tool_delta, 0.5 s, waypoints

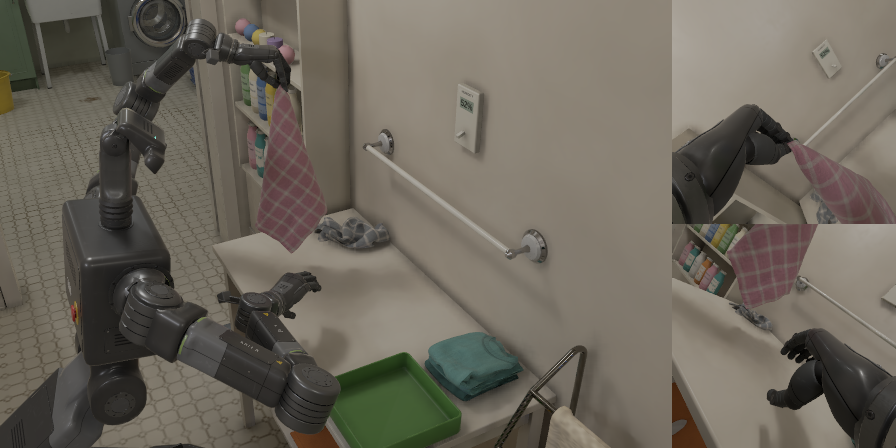R -116 1009 1366, 28 82 50, 40 -57 72, 61, tips 15 9 124, 21 84 125, 4 84 125, -13 85 122, -28 86 109. L -145 567 1631, 46 89 7, -88 46 -12, 0, tips 14 -46 124, 22 -51 126, 4 -50 125, -13 -47 122, -28 -49 109. Base. Camera 1841, -1 50 86, 100 2 0

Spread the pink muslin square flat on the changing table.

R500500501500500500501t500500500i500501500m500500500r500500500l500500500 L498500501500500500500t505471485i496519491m500508496r500500500l500500500 B500500500
